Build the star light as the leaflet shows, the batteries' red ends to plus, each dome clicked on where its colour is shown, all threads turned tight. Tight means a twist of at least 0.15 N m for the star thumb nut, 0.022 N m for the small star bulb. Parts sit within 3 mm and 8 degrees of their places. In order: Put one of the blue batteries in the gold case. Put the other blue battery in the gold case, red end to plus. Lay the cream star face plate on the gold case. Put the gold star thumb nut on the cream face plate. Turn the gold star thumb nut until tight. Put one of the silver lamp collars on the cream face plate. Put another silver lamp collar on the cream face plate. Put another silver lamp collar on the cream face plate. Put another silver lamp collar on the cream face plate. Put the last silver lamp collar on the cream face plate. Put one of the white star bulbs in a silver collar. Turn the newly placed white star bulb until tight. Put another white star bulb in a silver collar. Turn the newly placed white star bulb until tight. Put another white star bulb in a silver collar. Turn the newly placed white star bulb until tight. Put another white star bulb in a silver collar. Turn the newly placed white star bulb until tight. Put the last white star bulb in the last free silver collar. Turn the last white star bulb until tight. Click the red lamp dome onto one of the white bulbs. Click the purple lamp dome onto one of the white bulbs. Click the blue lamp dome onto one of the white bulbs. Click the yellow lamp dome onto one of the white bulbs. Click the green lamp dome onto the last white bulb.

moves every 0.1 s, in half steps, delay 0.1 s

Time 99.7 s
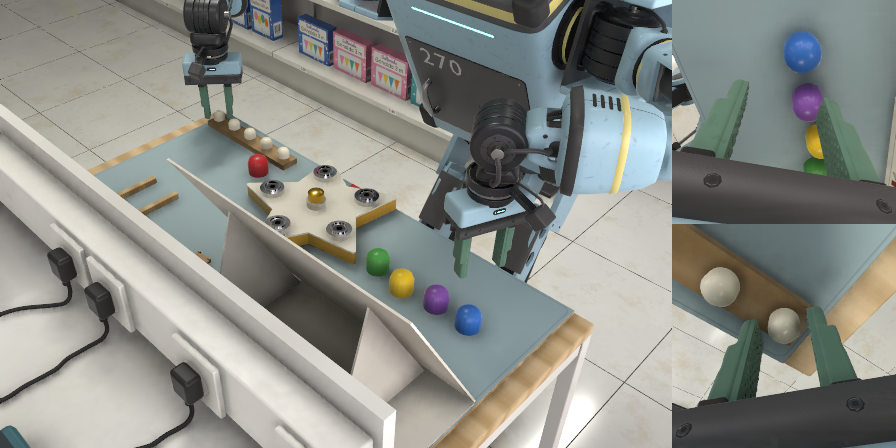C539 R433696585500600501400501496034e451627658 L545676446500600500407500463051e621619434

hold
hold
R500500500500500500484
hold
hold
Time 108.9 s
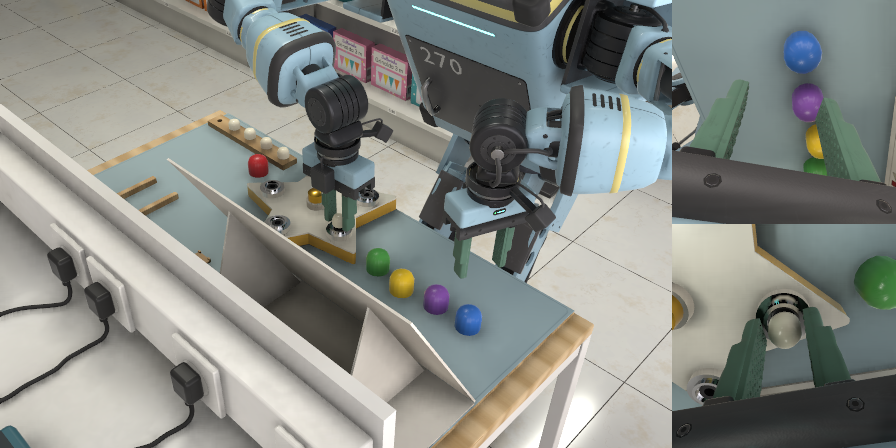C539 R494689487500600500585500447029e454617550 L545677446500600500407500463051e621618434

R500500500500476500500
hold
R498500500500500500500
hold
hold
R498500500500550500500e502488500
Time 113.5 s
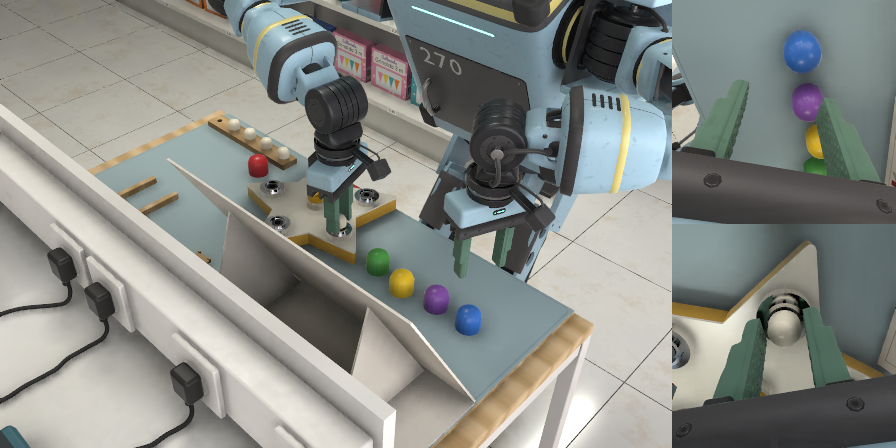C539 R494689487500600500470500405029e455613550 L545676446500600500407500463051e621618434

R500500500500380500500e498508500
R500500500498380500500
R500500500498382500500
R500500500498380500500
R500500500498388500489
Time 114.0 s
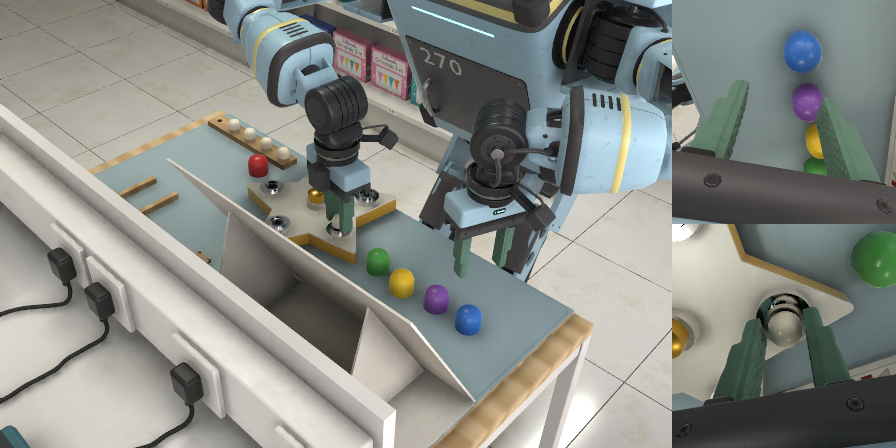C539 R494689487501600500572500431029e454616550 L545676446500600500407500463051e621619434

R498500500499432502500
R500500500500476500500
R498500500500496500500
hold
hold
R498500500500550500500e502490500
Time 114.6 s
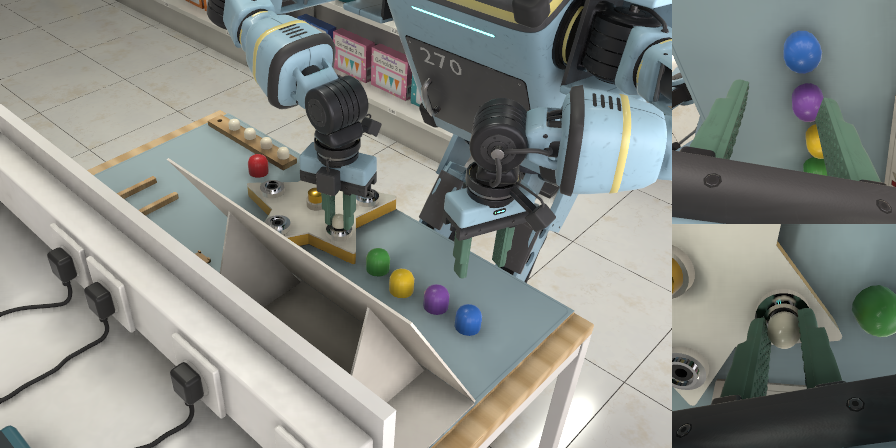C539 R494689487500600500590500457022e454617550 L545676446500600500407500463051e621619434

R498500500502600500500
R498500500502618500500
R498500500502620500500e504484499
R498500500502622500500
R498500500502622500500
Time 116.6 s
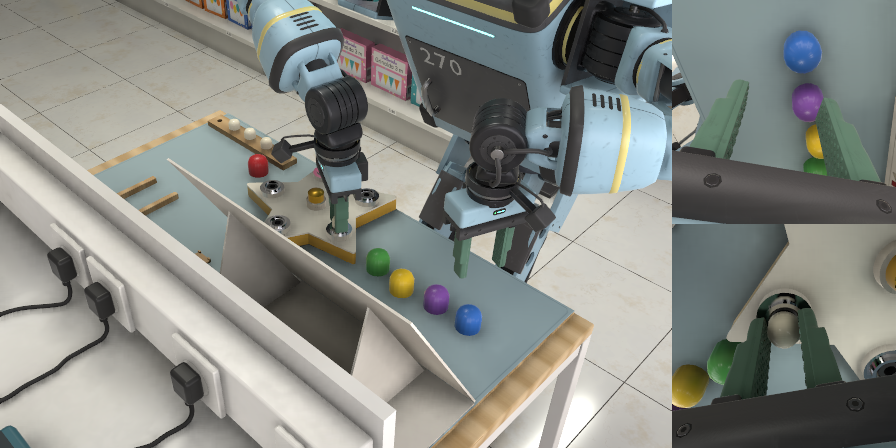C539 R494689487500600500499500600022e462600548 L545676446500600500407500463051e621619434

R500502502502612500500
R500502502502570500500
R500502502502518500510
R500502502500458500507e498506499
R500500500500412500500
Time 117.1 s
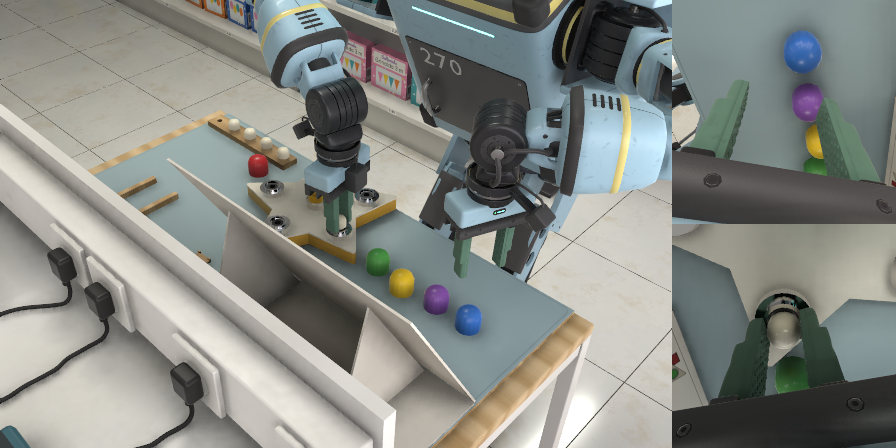C539 R494690487500600500555500584032e464597547 L545677446500600500407500463051e621619434

R500498500500392500500
R500500500498390500500
R500500498498390500500
R500500498498390500500
R500500500498390500500
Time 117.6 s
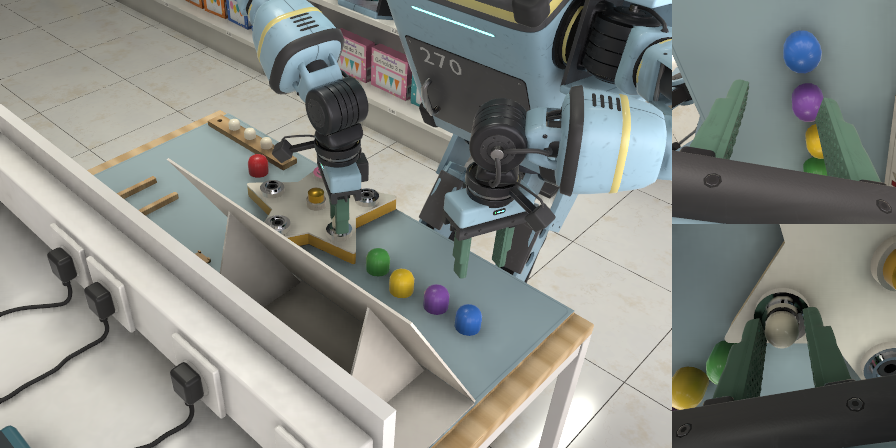C539 R494689487500600500469500595029e460602548 L545676446500600500407500463051e621618434

R500500500498390500500e491514504
R500498500498390500500
R500500500500388500500
R500500500500388500500
R500500500498390500500
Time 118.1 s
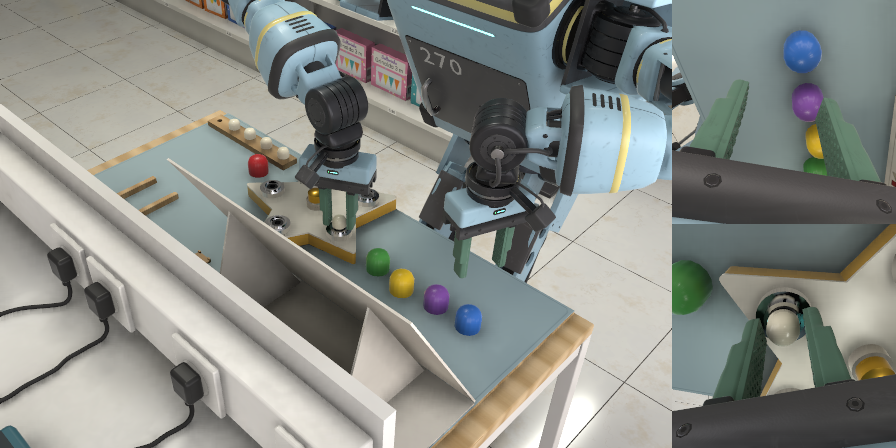C539 R494689487500600500402500522029e457608549 L545676446500600500407500463051e621618434

R500500500498390500500e496510501
R500500500498390500500
R500500500498390500500
R500500500498390500500
R500500500498388500500
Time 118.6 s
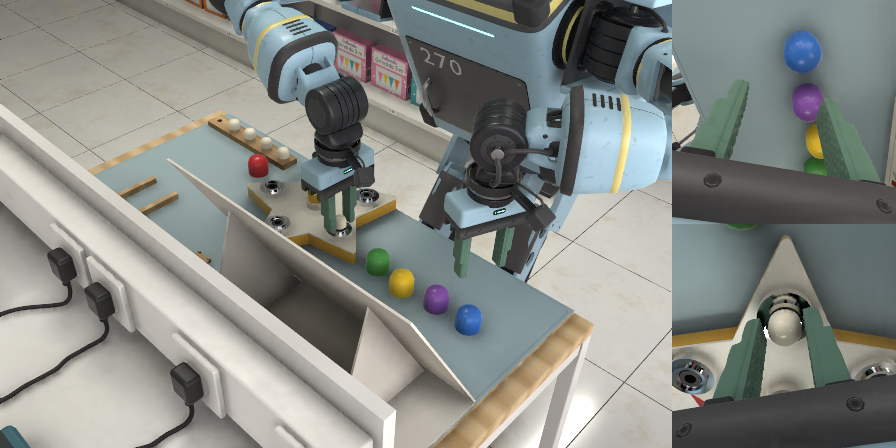C539 R494689487500600500431500428029e456612550 L545676446500600500407500463051e621619434

R500500500500388500500e498508500
R500500500500390500500
R500500500498390500500
R500502500498390500500
R500500500498390500500e498508500
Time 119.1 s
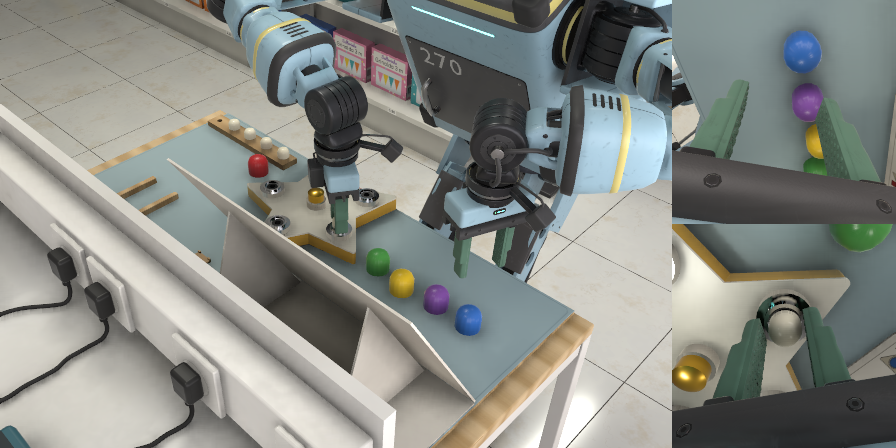C539 R494689487500600500537500407029e454616550 L545676446500600500407500463051e621619434

R500500500498390500500
R500500500499398502488
R500500500500436502500
R500500500500476500500
hold
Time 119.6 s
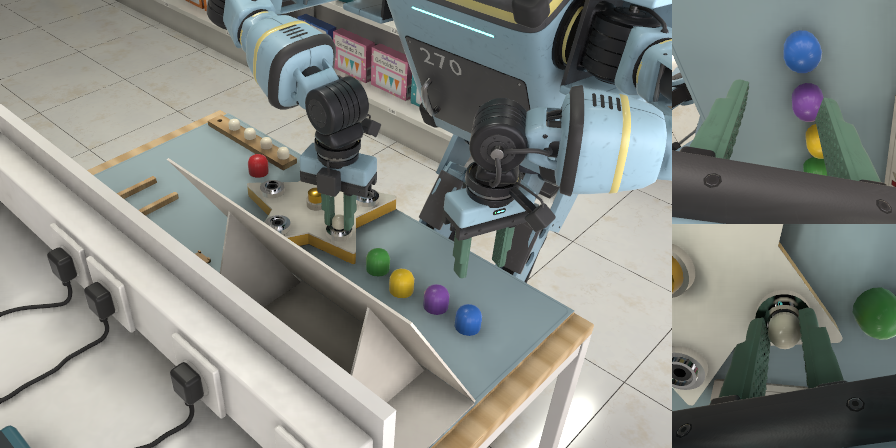C539 R494689487500600500592500460022e454618550 L545676446500600500407500463051e621619434

hold
hold
R498500500500546500500e502492500
R498500500502592500500
R498500500502608500500
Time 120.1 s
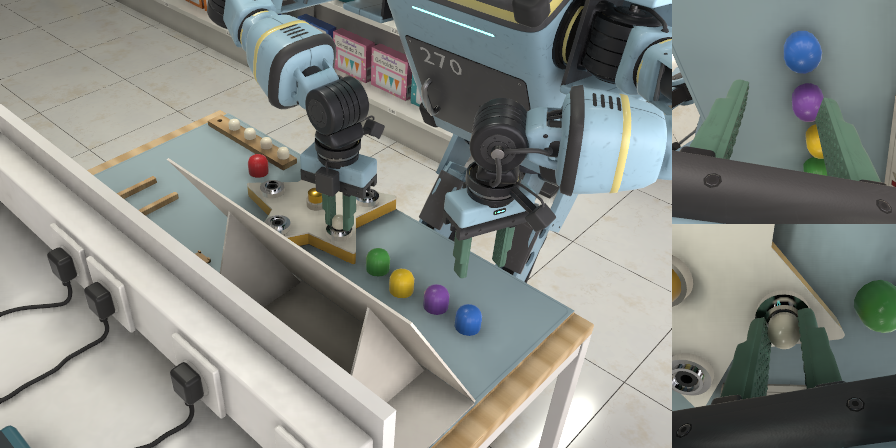C539 R494689487500600500576500435022e454617550 L545676446500600500407500463051e621618434

R498500500502610500500e502488500
R498500500502612500500
R498500500502610500500
R498500500502610500500
R499500502502610500500e504484499
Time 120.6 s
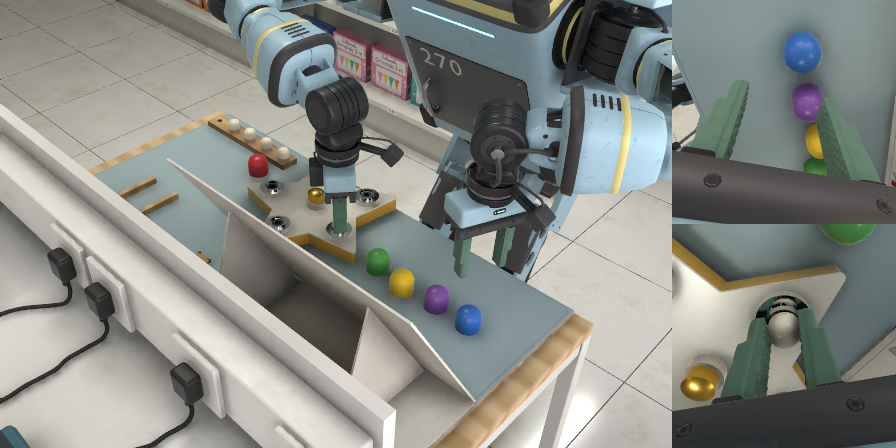C539 R494689487500600500484500401022e455614550 L545676446500600500407500463051e621619434

R499500502502610500500
R499500502502612500500
R499500502502610500500
R499500502504610499500e507484496
R499500504504610499500
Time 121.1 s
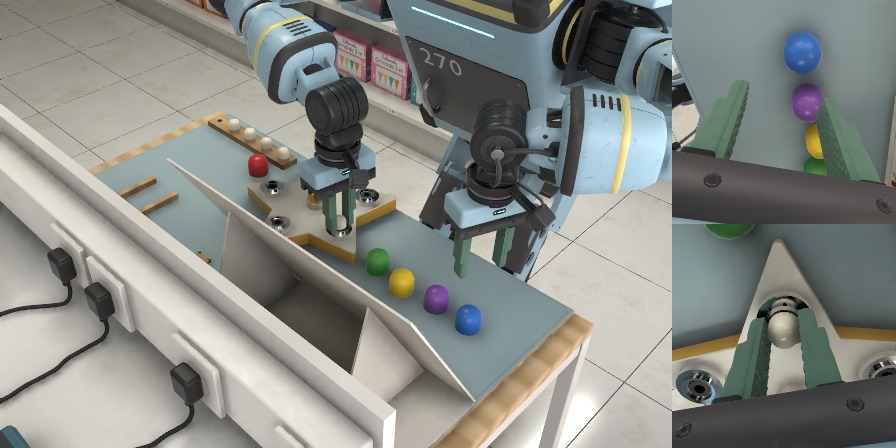C539 R494689486500600499412500453022e456612550 L545677446500600500407500463051e621619434

R499500504504610499500
R499500504502610500500
R501500504502610500500e509482496
R501502504504610499500
R501502504503612497500
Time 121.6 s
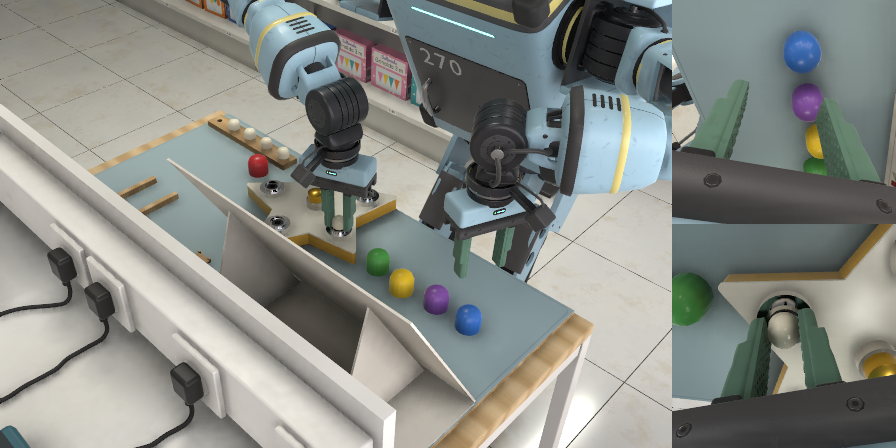C539 R494690486500600500419500558022e458606549 L545676446500600500407500463051e621618434

R501502504501610498500e513478495
R501502504502610500500
R499502502504612501500
R498502500502604500500
R499500502502566500500
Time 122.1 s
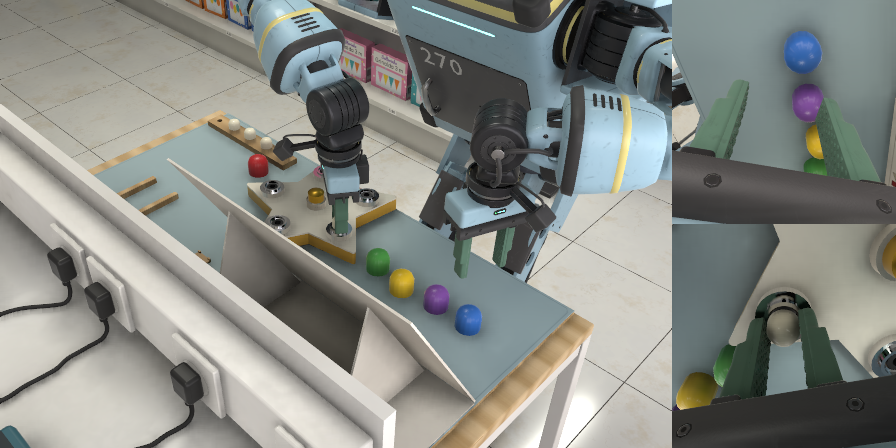C539 R494690487500600500496500600023e461602548 L545677446500600500407500463051e621619434

R499500502500526500500
hold
hold
R499500502500500500510
R499500502500500500507
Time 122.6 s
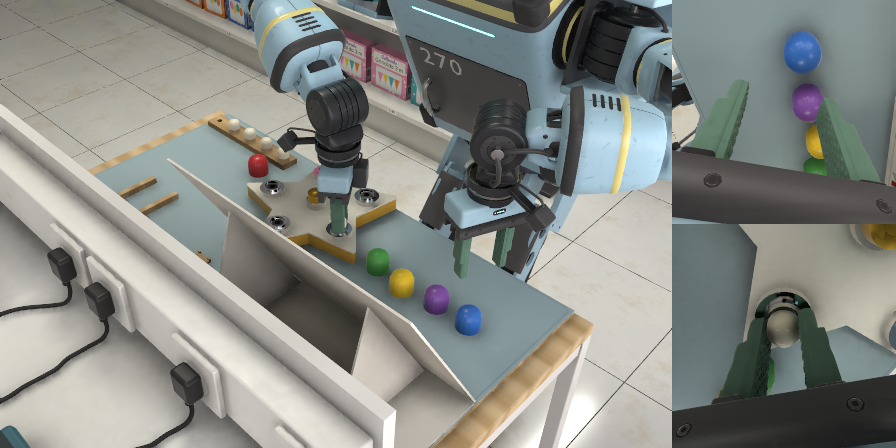C539 R494690487500600500516500599023e462600547 L545677446500600500407500463051e621619434

hold
hold
hold
hold
R499482502500494500500
R494464510500482500500
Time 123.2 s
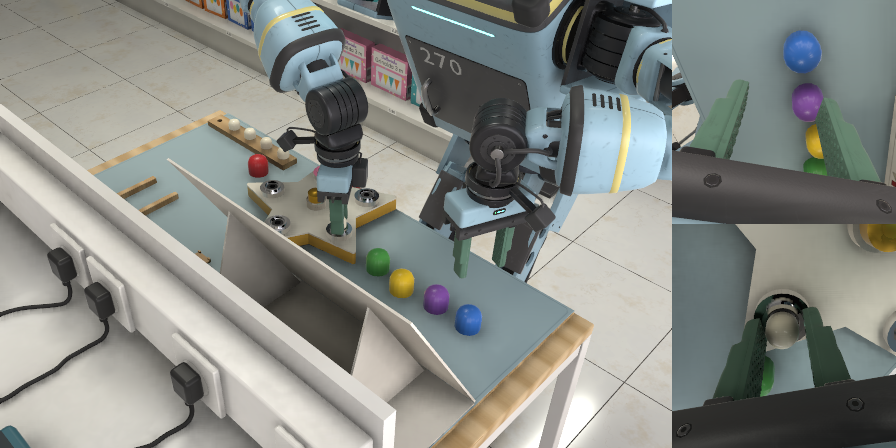C539 R494688487500600500514500599029e461599548 L545677446500600500407500463051e621619434

R473460543500456500500
R451470581500430500503
R436486605500418500500
R434500612500414500500e435494608
R432508614500412500500
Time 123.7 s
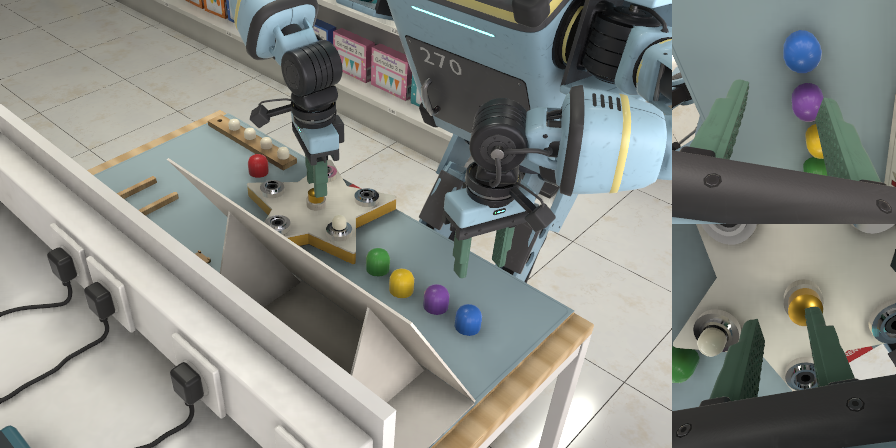C539 R481682508500600500455500589032e447596569 L545676446500600500407500463051e621619434

R432508614500412502500
R431508617500412502500
R431508617500410500503e467520639
R434508612500412500500e478530643
R435508610500414502500e485564647
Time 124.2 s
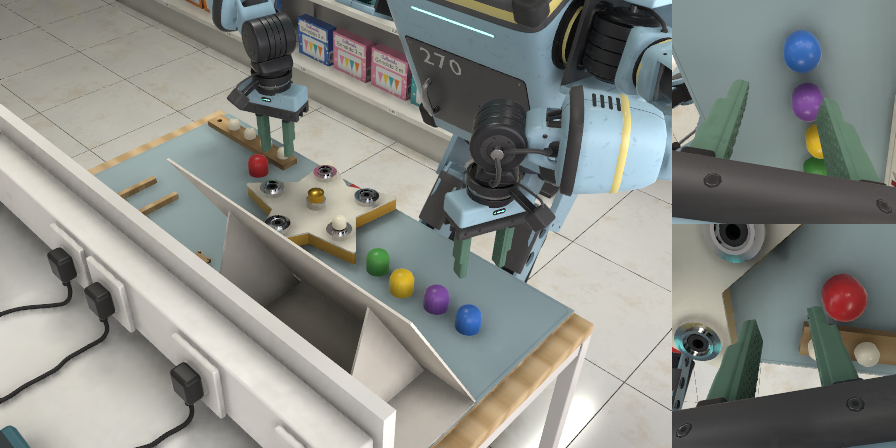C539 R463684540500600500404500527035e436601606 L545677446500600500407500463051e621619434

R436506605500420502500e499574646
R436508603500422502500e518558640
R439508600500424502500e532546630
R443506598500426502500
R448504584502434501500
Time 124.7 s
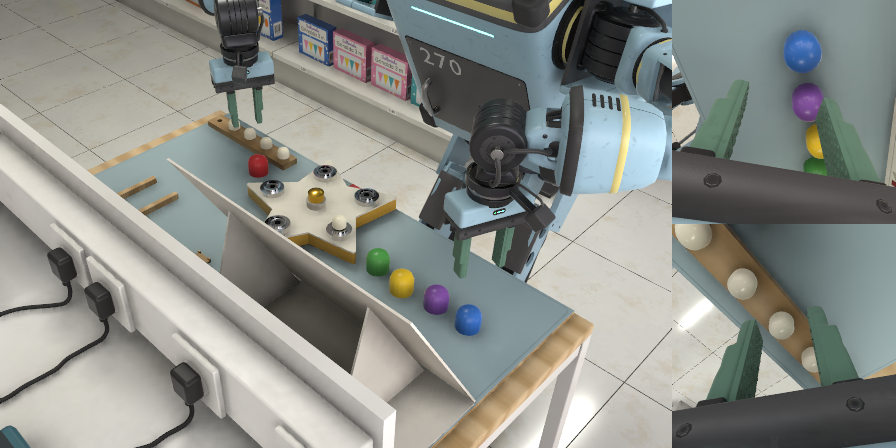C539 R449686565500600499407500462035e439615637 L545676446500600500407500463051e621619434

R461506562502450501500
R476502536500470502500
R489500515500488500500
R497500503
R500500500502500500500
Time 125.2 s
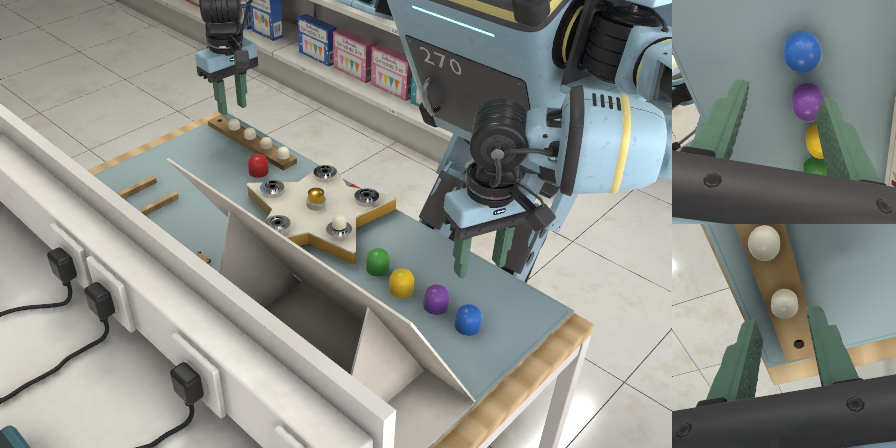C539 R442687577500600499424500435035e448623653 L545676446500600500407500463051e621618434

hold
hold
R500512498
R501524496
R501536498
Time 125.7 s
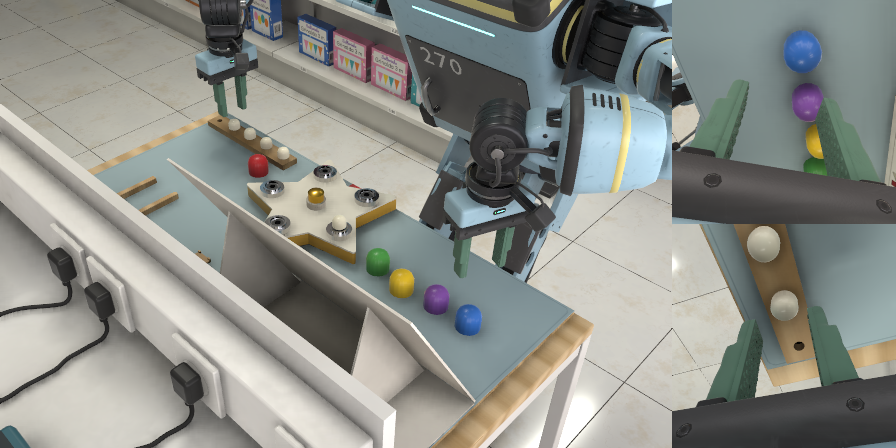C539 R442689576500600500424501435035e447623652 L545676446500600500407500463051e621618434

R500542498
R500536500
R500522500
R500510500
R500504500
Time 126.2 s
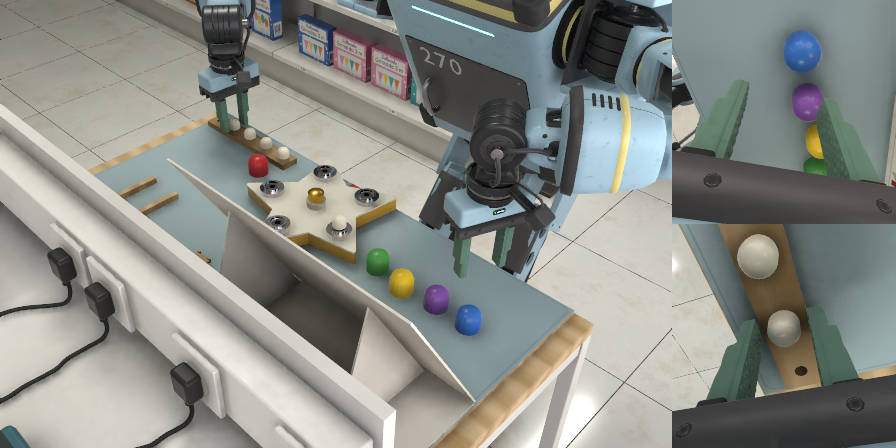C539 R442697576500600500424501435035e446624651 L545676446500600500407500463051e621618434

hold
hold
R500500500500500500483
hold
hold
hold
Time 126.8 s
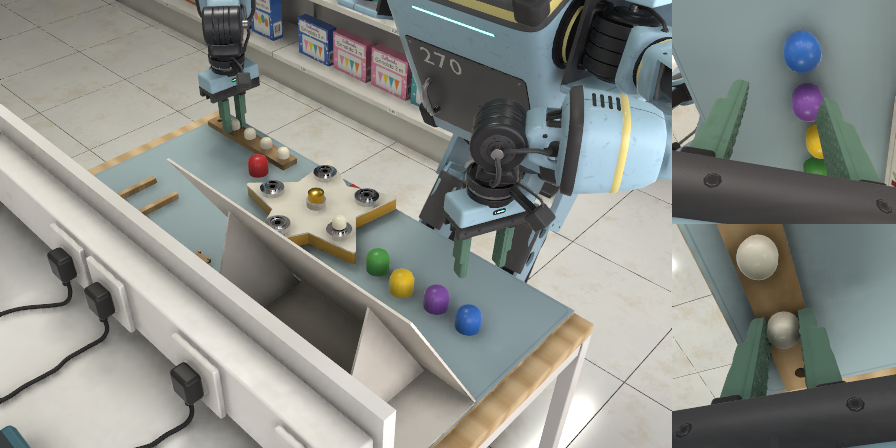C539 R442697576500600500424500435022e446624651 L545676446500600500407500463051e621618434

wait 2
R500482500500494500500
R503462497500484500500
R518440481500452500500
R537428463500418500500
R562446438500398502500
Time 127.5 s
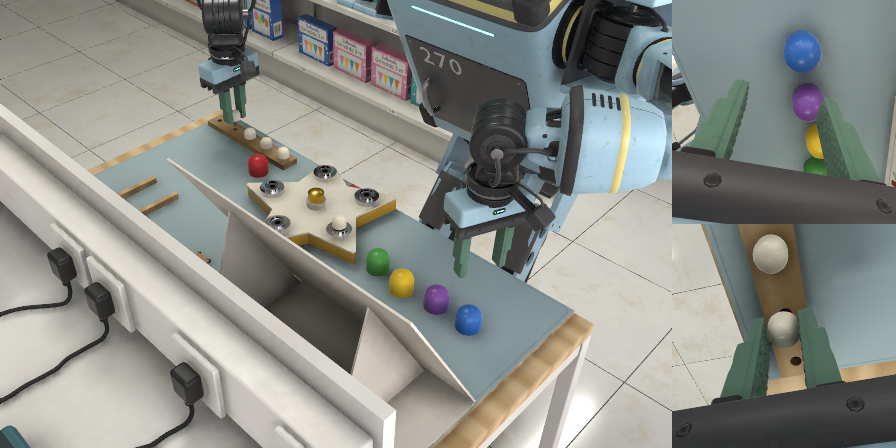C539 R444690575500600500436500423022e446622651 L545676446500600500407500463051e621618434

R580474420500390500500e458450399
R588494410500388500500
R590498409500388500500
R592500411500388498500
R592502409500388498500e489472355
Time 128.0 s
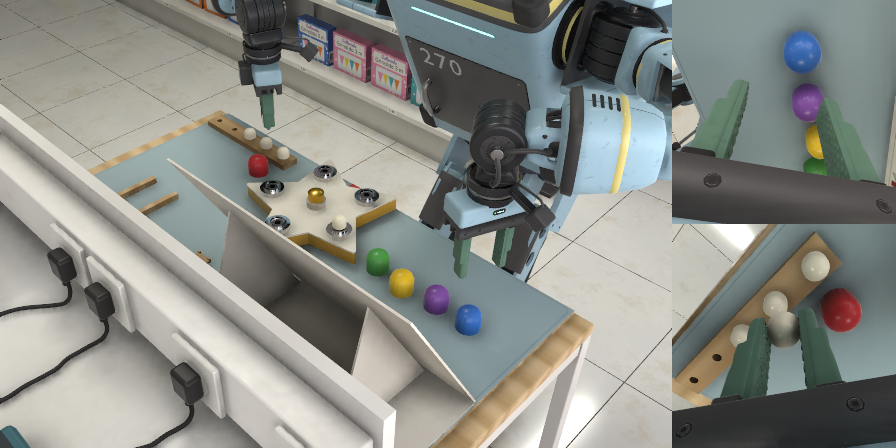C539 R466682551499600501542501409022e435610615 L545676446500600500407500463051e621619434

R590502409498388499500e505478353
R590500409498388499500e518484356
R590500409498388499500
R588502410498388499500
R584500413498392499500e546506380
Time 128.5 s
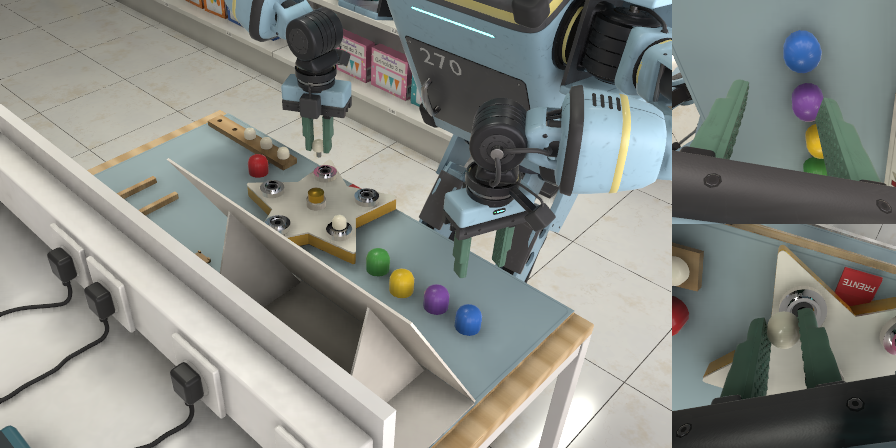C539 R490682527500600501600500491022e440607577 L545676446500600500407500463051e621619434

R578500420498402500500
R560500441498426500500
R537500463498454500500
R516500482498478499500
hold
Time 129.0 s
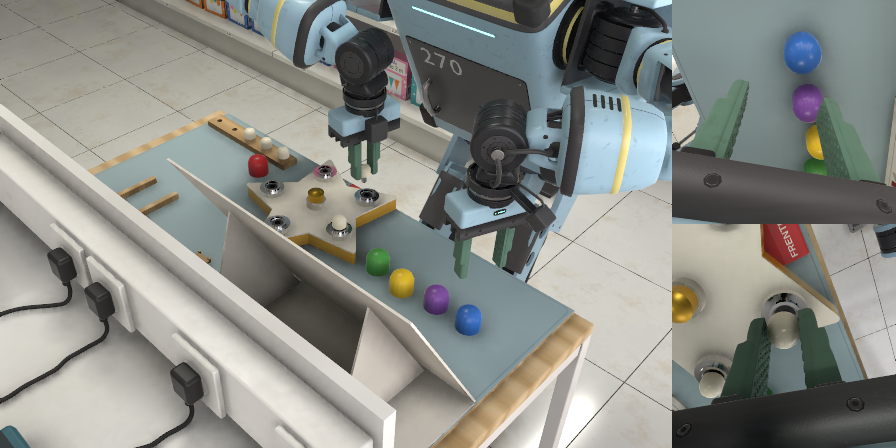C539 R506682511500600500582500557022e449609559 L545677446500600500407500463051e621619434

R498500500500500500500
hold
hold
R499506496
R498516492
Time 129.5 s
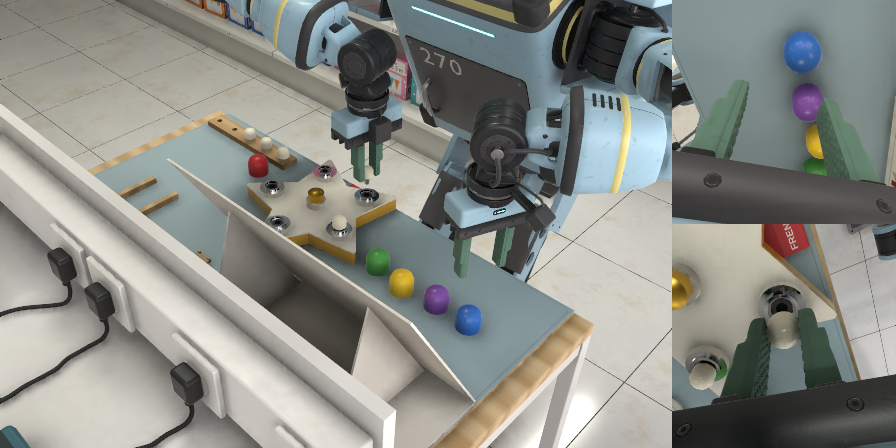C539 R506682510500600500582500557022e449609559 L545676446500600500407500463051e621619434

R499524494
R500528498
R500526500
R500518500
R500510500
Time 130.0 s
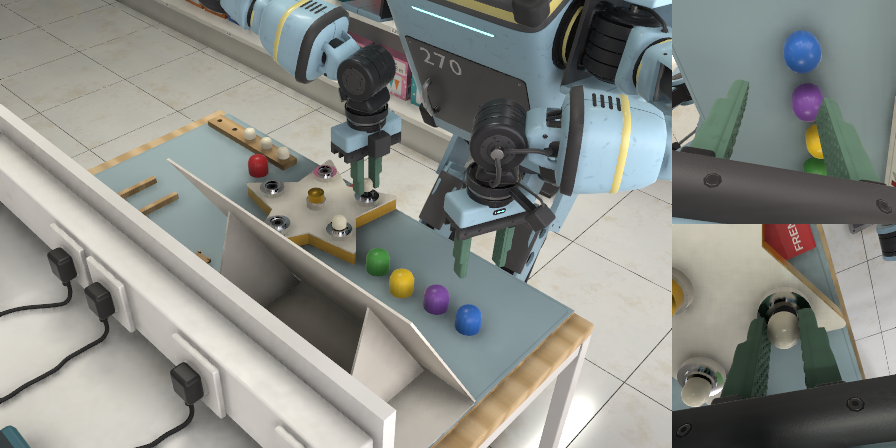C539 R506688509500600500582500557022e449613557 L545676446500600500407500463051e621619434

hold
hold
R498504500500548500500e502494500
R498504500502596500500
R496504501502616500500e502494500
R496504501502618500500
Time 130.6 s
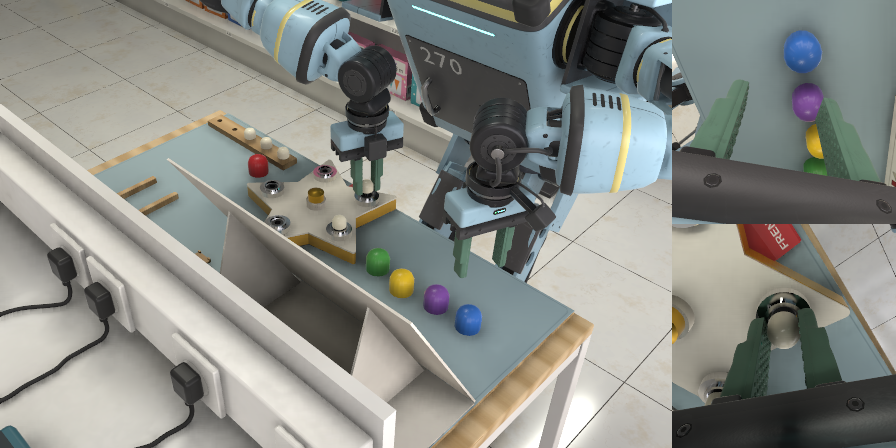C539 R506689509500600500599500516022e450612557 L545676446500600500407500463051e621618434

R496504501502618500500e502494500
R496504501502618500500
R496504501502618500500e502492500
R496504501502618500500
R496504501502618500500e502492500
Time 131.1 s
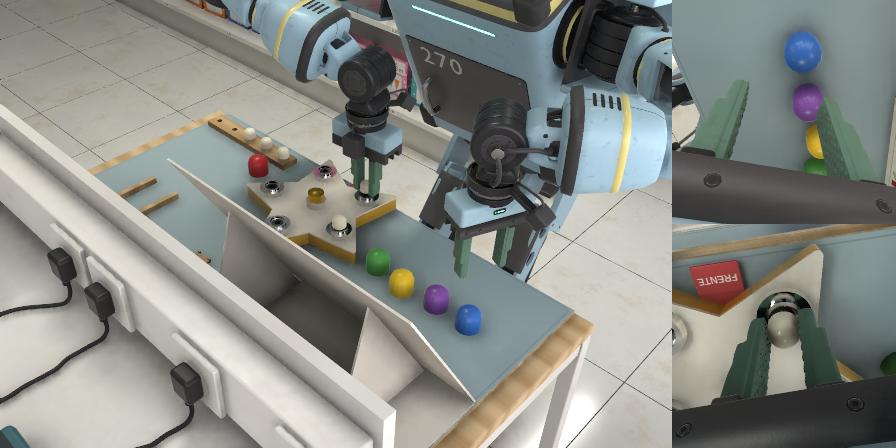C539 R506689509500600500561500420022e450610557 L545677446500600500407500463051e621619434

R496504501502618500500
R496504501502618500500e504488499
R496504501502618500500
R497504503502618500500
R497504503502618500500e505488497
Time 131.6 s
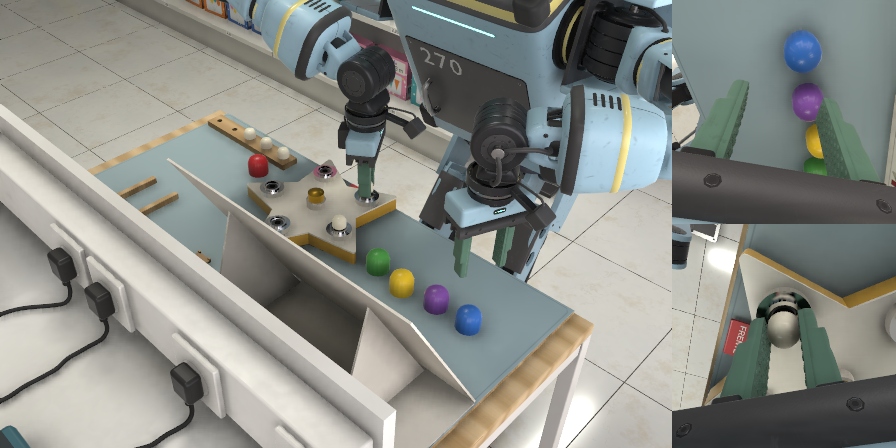C539 R506689509500600500458500409022e451607557 L545676446500600500407500463051e621619434

R497504503504618499500
R499504502504618501500
R499504502504618501500e507484496
R499504502502618500500
R499504502502618500500
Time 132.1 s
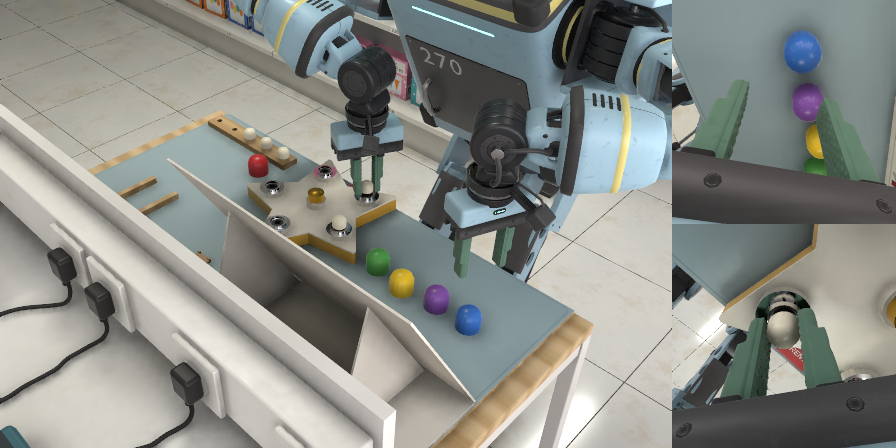C539 R506689509500600500401500484022e452604556 L545676446500600500407500463051e621618434

R499504502504618499500
R499504502504618499500e509486496
R499504502502618500500
R498504500502618501500
R498504500504618499500e513480495
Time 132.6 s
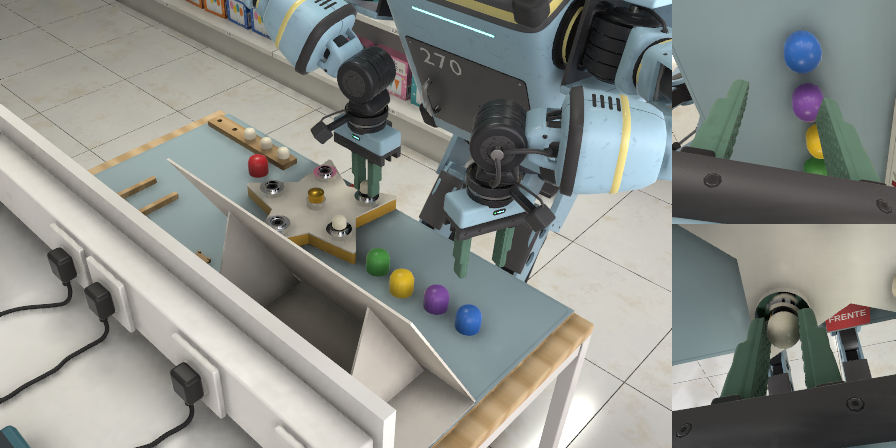C539 R506689509500600499440501580022e454600556 L545677446500600500407500463051e621619434

R498504500502618500500
R498504500502610500500
R498504500502570500500
R498504500502518500510
R499502502500456500507
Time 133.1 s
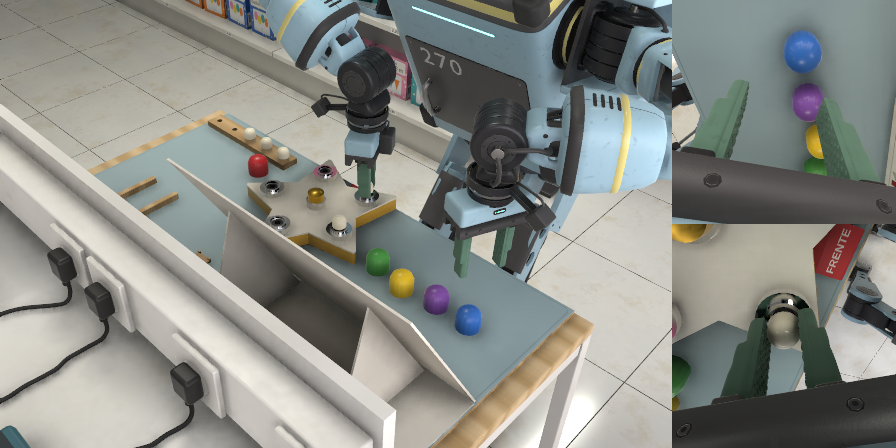C539 R506689509500600500530500596022e457596555 L545676446500600500407500463051e621619434

R499500502500408500500
R498498500500386502500e488518503
R498498500498380500500
R498500500498380500500e491512504
R498500500498380500500
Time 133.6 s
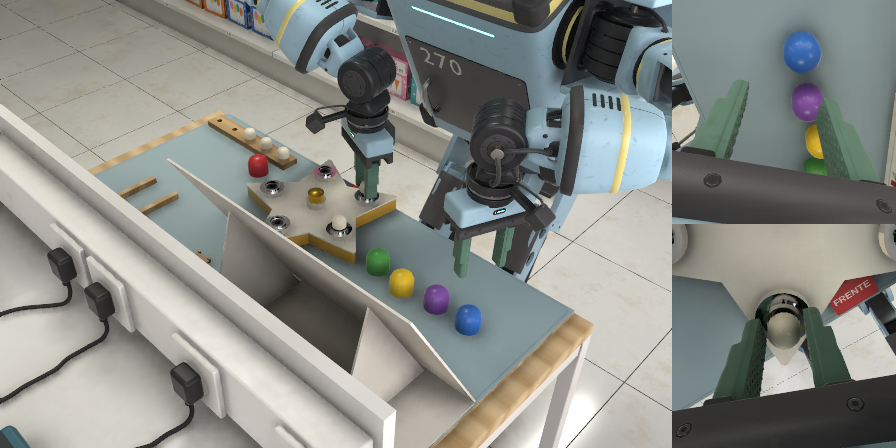C539 R506689509500600500454500589029e454600556 L545676446500600500407500463051e621618434

R500500500498380500500
R502500500500382500500
R500500500498382500500e496510501
R500500500498382500500
R500500500498380500500
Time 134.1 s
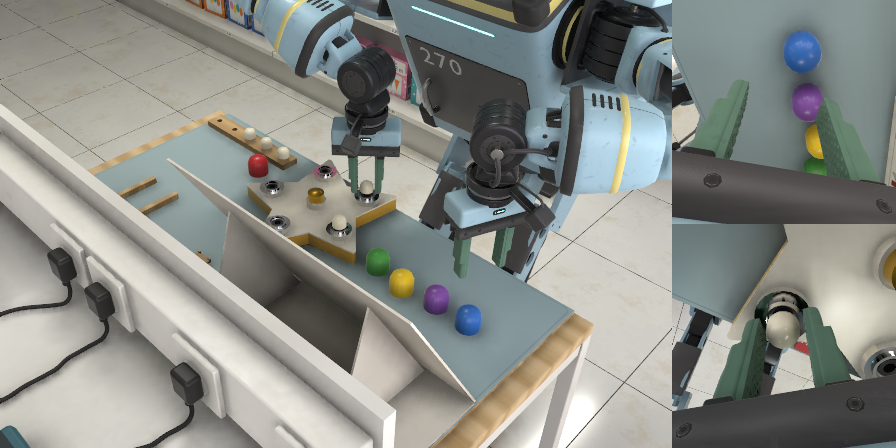C539 R506689509500600500400500498029e452604556 L545677446500600500407500463051e621619434

R500500500498382500500
R500500500498380500500e496512501
R500500500500380500500
R500500500500382500500e498506500
R500500500498382500500
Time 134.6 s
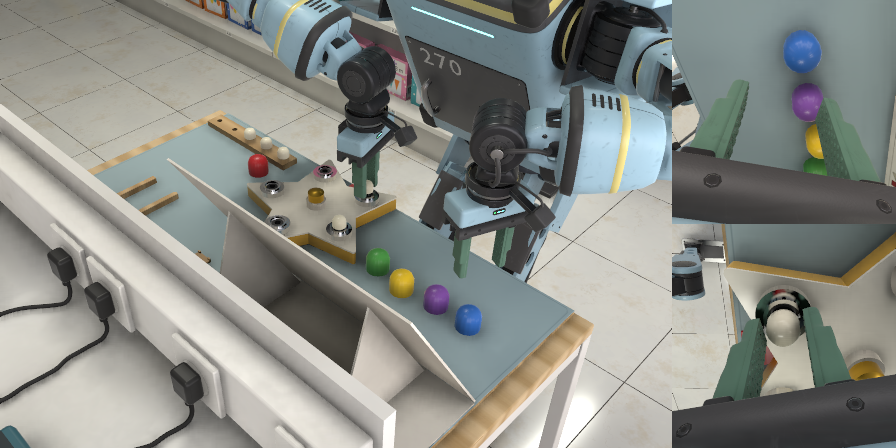C539 R506689510500600500458500409029e451608557 L545676446500600500407500463051e621619434

R500500500498380500500
R500502500500380500500e496510501
R500500500498382500500
R500500500498380500500
R500500500500380500500e498506500
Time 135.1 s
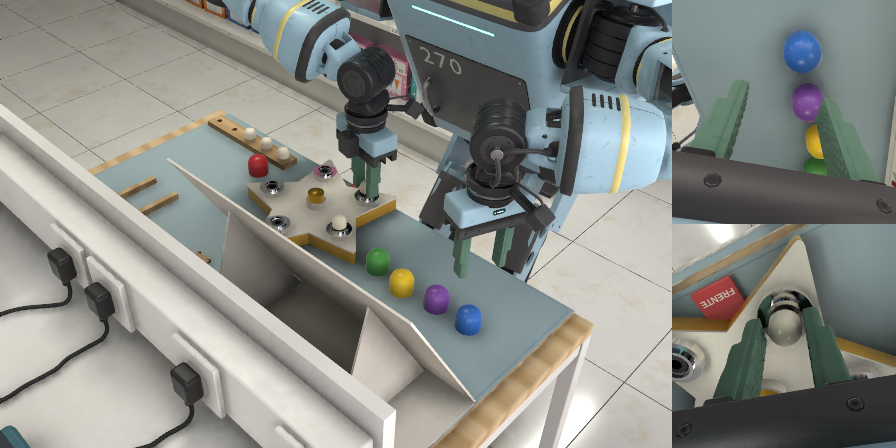C539 R506689510500600500562500422029e450610557 L545677446500600500407500463051e621618434

R500500500500390500489
R500500500498430500500
hold
hold
hold
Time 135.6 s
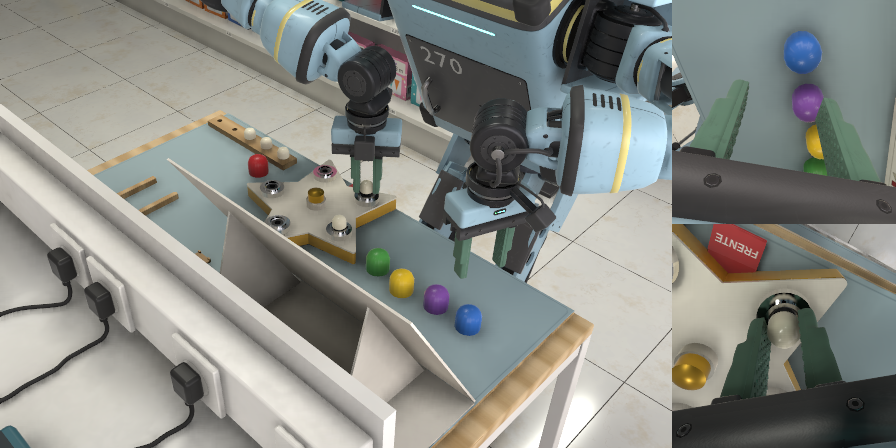C539 R506689509500600500599500486022e449612557 L545677446500600500407500463051e621618434

hold
R498500500502550500500
R498500500502600500500e502490500
R498502500502618500500
R498502500502620500500
R498502500502622500500e502492500
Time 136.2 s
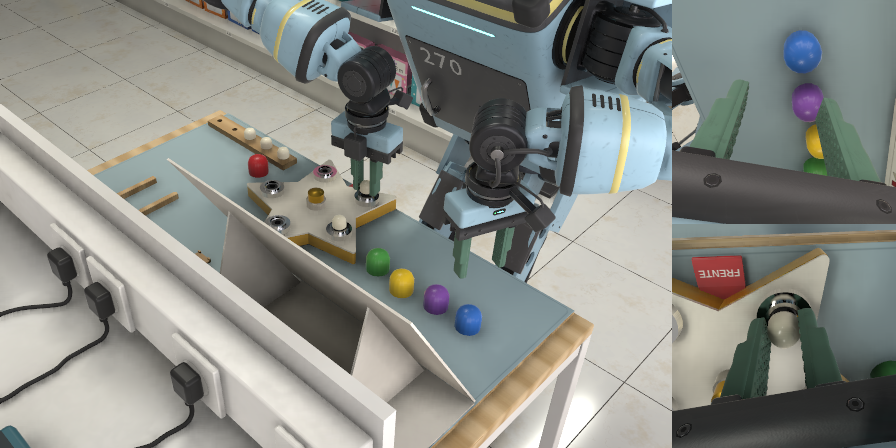C539 R506689509500600500569500427022e450611557 L545676446500600500407500463051e621619434

R498502500502622500500
R498502500502622500500e504488499
R496502501502622500500
R496502501502622500500
R498502500504622501500e505484497
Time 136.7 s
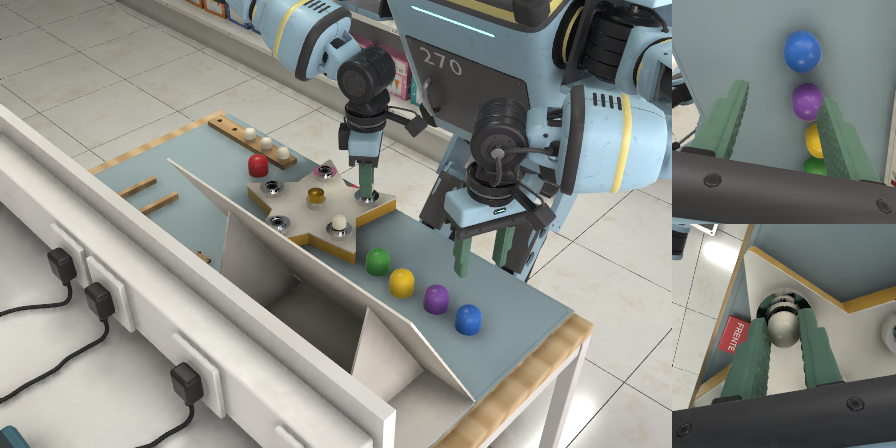C539 R506689509500600500476500403022e451608557 L545676446499600500407500463051e621618434

R498502500504622501500
R498502500502622501500
R498502500502622500500
R498502500502620500500e506486499
R498502500502618500500
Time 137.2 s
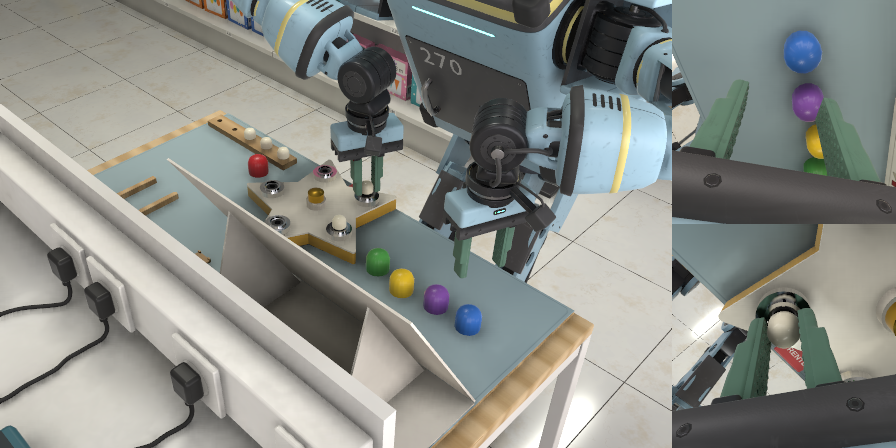C539 R506689509500600500400500492022e452605556 L545676446500600500407500463051e621618434

R498502500502620500500
R498502500502620500500e508484498
R498502500502620500500
R499502502502618501500
R499502502502620501500e513478495
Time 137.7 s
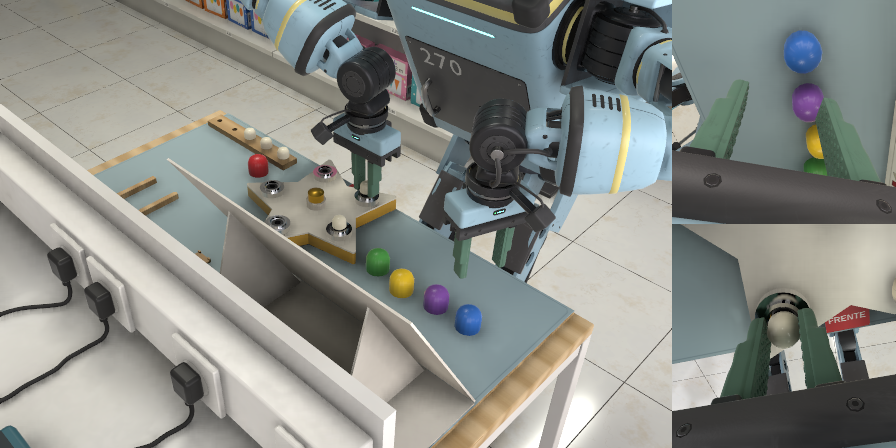C539 R506689509500600500449500586022e454601556 L545676446500600500407500463051e621619434

R499502502504618499500
R498502500504610499500
R498502500502570500500
R498502500500518500510
R498500500500454500507e500500500
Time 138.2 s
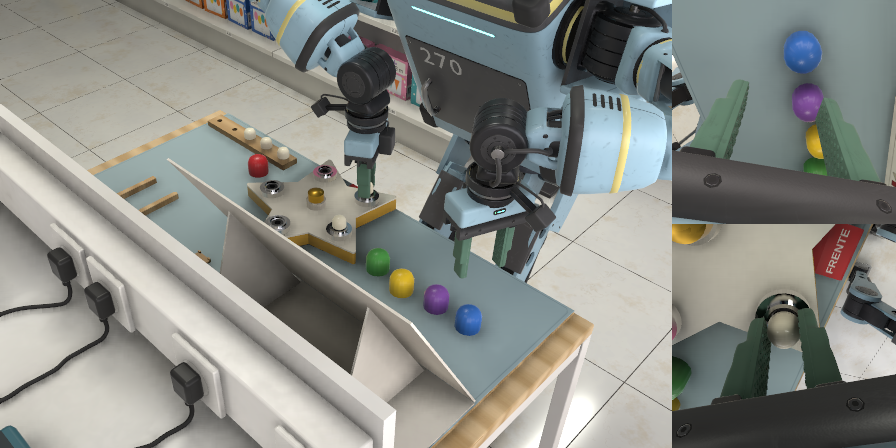C539 R506689509500600500530500595022e456597555 L545676446500600500407500463051e621619434

R498500500500406502500
R500500500498384500500
R500500500498380500500
R500500502498380500500
R502500500498382500500e492516502
